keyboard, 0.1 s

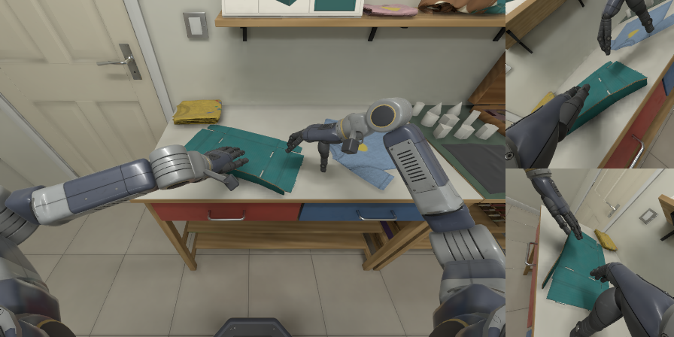R 159 405 434, -10 99 8, -79 -13 60, 96, tips 15 -12 123, 21 106 124, 4 106 125, -13 107 122, -28 104 102. L -76 445 381, 6 99 15, -38 16 -91, 29, tips 55 -104 74, 26 -144 97, 4 -153 102, -18 -145 97, -40 -123 85. Base. Head 0 46. Camera 1315, 0 72 69, 100 0 0

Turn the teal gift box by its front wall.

R> d11 s12 q1 j1 x1 L> d3 r3 w6 x1
